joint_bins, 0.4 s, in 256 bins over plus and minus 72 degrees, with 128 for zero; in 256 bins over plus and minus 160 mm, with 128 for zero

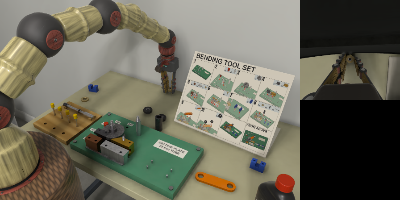R joints -15 58 23 42 1 49 -3, 833 212 24, 13 4 -99, 29 -96 0, 27. Torso joints 277. Base. Camera -3 -655 754, 53 65 -55, 76 -65 -3

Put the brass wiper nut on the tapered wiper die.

129 113 134 140 130 125 111 1 128 128 128 128
